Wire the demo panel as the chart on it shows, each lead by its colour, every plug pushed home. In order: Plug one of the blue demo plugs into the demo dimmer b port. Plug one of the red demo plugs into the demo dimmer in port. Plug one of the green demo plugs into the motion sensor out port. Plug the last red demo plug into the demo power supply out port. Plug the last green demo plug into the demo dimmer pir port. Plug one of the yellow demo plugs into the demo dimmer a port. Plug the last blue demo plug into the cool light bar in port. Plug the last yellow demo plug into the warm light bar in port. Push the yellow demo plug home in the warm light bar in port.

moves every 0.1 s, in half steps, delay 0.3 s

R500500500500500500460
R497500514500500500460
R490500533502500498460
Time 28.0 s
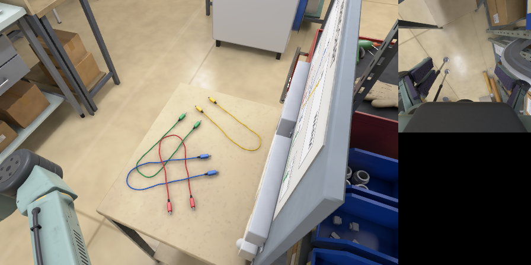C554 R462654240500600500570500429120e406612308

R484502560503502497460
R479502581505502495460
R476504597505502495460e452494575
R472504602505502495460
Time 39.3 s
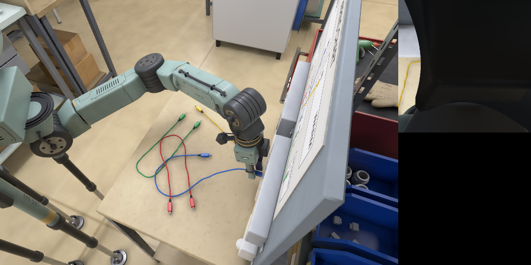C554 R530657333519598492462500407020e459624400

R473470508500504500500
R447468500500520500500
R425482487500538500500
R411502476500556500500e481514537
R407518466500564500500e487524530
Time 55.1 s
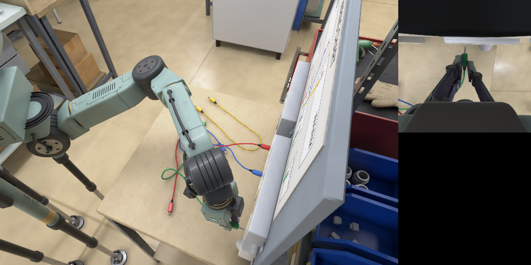C554 R511657297518598493462500407011e463614383

R513502495
R516502493
R520502492
R518502494497500495500
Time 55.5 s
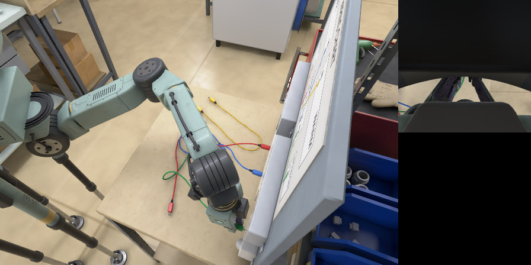C554 R513657296519598492462500407011e464614381

hold
R504502499498500498500
R500500500500500502500
R498500500
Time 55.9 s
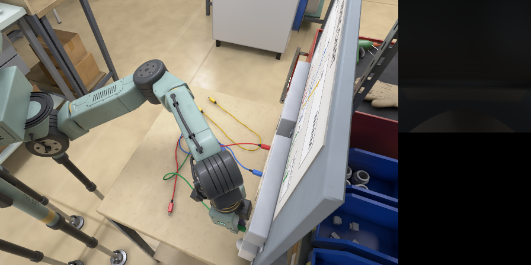C554 R514657295519598493462500407011e464614379

R498500500500500500500
hold
hold
R500500500500500500510
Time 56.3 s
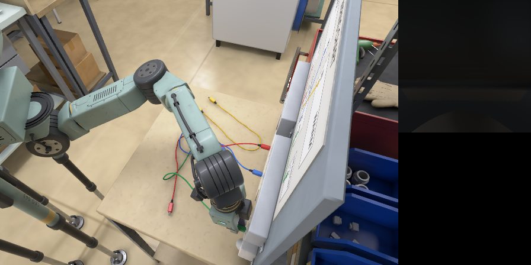C554 R514657295519598492462500407011e464614380

R498500500500500500509
hold
hold
hold
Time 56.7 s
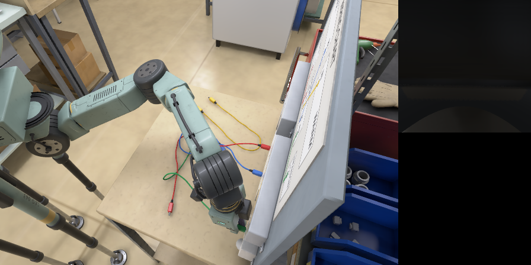C554 R514657295519598492463500407011e464614380

hold
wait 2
R488484506
R472468514500506502500
R447468525500528500500e481486547
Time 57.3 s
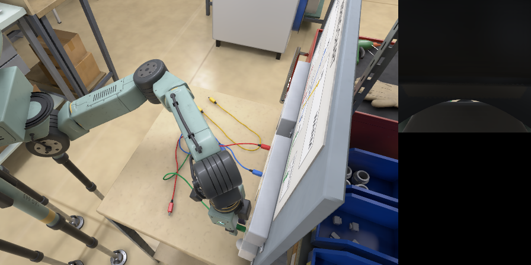C554 R514657295519598493463500407020e464614380

R428484537500552500500e478502571
R414504542498574500500e477524583
R412518543498586500500e479544583
R412526543498590500500e480556578
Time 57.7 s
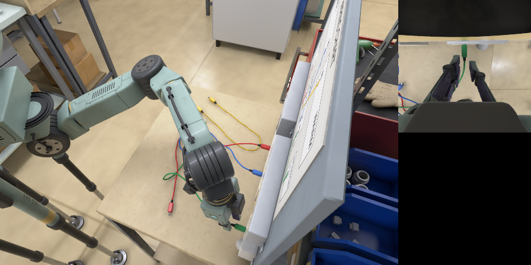C554 R509652298518598491456500410020e462612384

R410526543498592502500e480560569
R412526543498588502500
R417524540498584502500
R433520532500568502500
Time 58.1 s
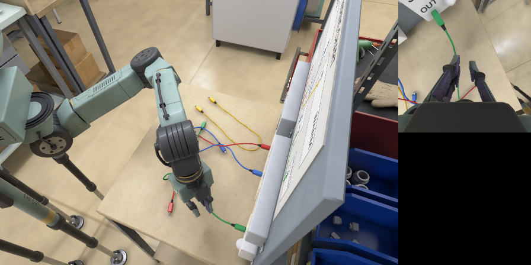C554 R491655307512597481414501448020e457620401

R452514522500550502500
R475508513500526502500
hold
hold
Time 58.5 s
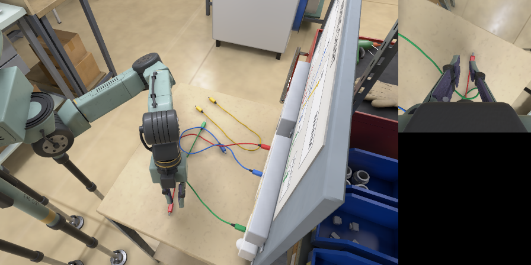C554 R474659315500597476400501503020e454632411

hold
hold
R498522500504500499500e500496498
R498542500509498498500e503500495
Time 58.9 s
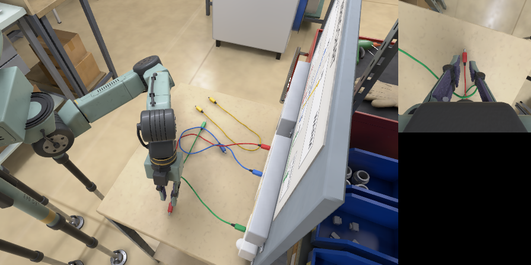C554 R471660316497597476401500514020e453634413

R498548500508498500500e502508498
R498540500e500512502
R500528500e500514502
R500518500
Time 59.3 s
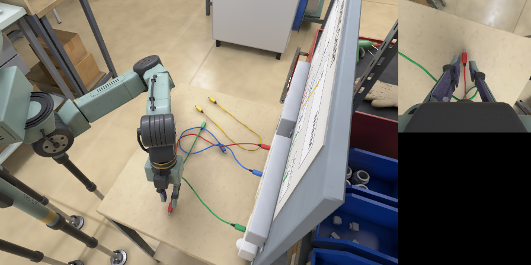C554 R471664316497598479401500514020e453634412

hold
R500504500
hold
R500502500500500500480
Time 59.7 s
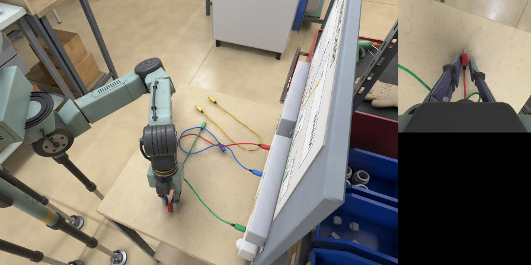C554 R471671316497598480401500513020e454637413

hold
hold
hold
hold
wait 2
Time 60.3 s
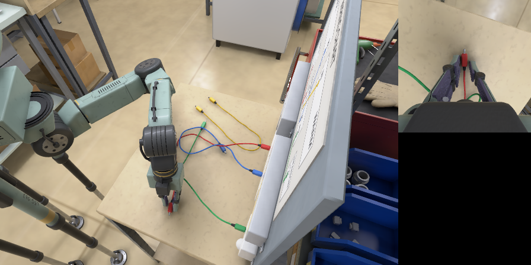C554 R471671316497598480401500513019e453637413

hold
hold
hold
hold
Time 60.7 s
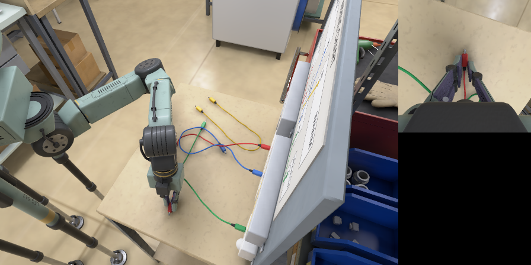C554 R471671316497598480401500513011e453637413

hold
R500476502500498500500
R498450508500494500500
R489428530500480500500
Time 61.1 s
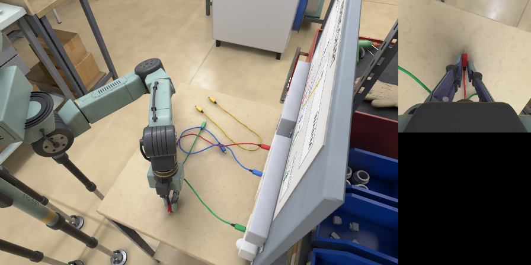C554 R471671316497598480401500513011e453637413

R481422557500464500500e457452544
R477424581500450500500e434448565
R481432592500442500500
R500446597500442502500e420464564
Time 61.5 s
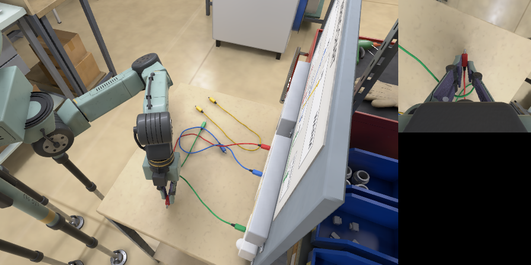C554 R469661320499598480400500504011e452633414

R524458600502442502500e409446557
R553472598502446502500e420452543
R572486588502452500500e449472525
R589500578500458500500e479496512
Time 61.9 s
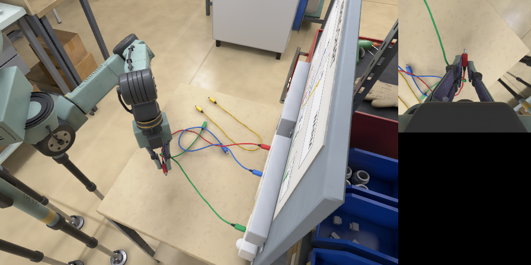C554 R468648339507598481406500465011e437624427

R599508570500464498500e497504503
R601514562502470498500e509504496
R602518556502474498500e519504490
R602520554502476498500e524502485
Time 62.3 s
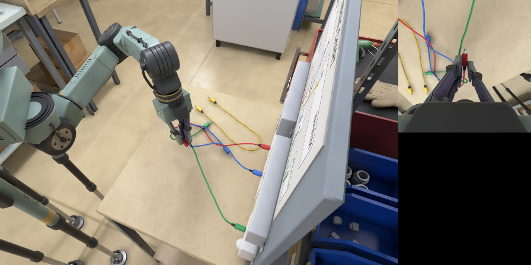C554 R483645356512598484423499436011e426618434

R605522553501476496500e529506482
R605522553501476496500e534504477
R607522553500476498500e539506472
R603522550502476498500e543504467
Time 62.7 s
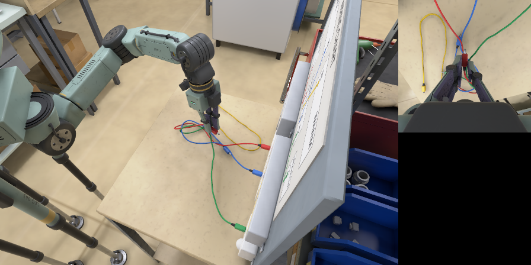C554 R501648367513598486435499424011e429619432

R605522551503476497500e548508462
R606522547503476497500e551508454
R602522540501480496500e553506448
R586518518501486496500
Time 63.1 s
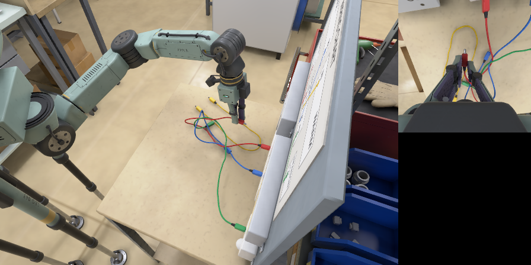C554 R525653379516598490451499413011e437620426

R560512497
R533506489
R512504492502500498500
hold
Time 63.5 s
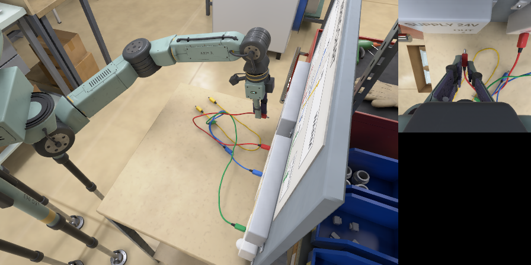C554 R544657386518598491462499408011e448621416

hold
hold
hold
hold
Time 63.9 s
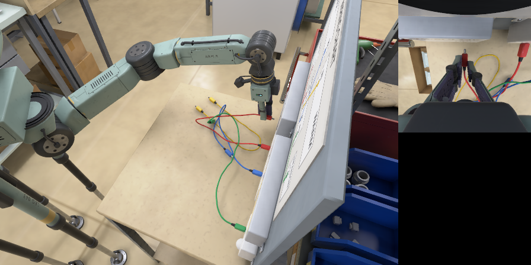C554 R546657385519598493462500407011e451622412

hold
hold
R509498498
R517498496498498500500
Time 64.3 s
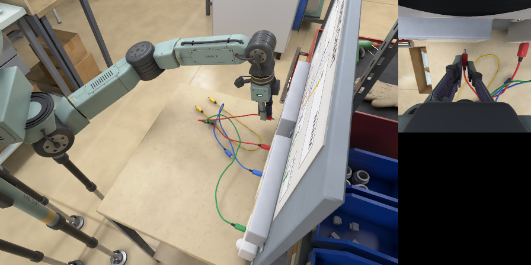C554 R546657385519598493462500407011e451622412

R520498492
R518500492
R516500493500500498500
R516500493499500496500
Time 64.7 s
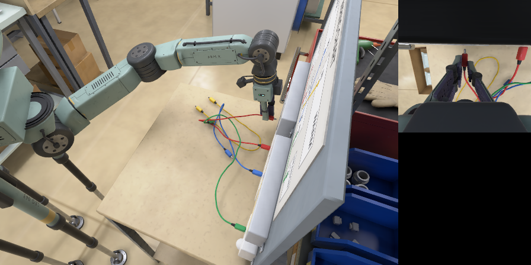C554 R548657384518598492463499407011e452622410

R518500492
R518500492497500493500
R518500494
R509500496499500496500
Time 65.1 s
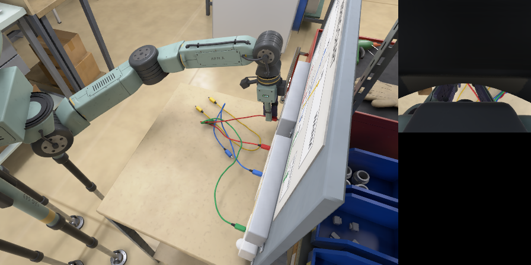C554 R550657383518598492463499407011e454622407

R504500499500500498500
R500500500502500500500
R498500500
R498500500
